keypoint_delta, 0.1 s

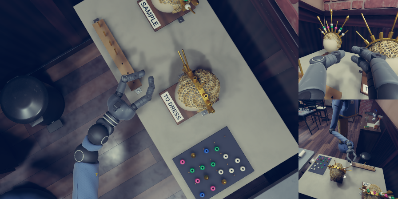R -32 1351 204, 64 0 77, 77 -1 -64, 17, tips 0 -21 177, 15 19 178, -15 19 178. Base. Camera 1520, -1 100 9, 100 1 0

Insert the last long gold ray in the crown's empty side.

R471531512474500515486500516t500500500i500499500m500500500 B500500500
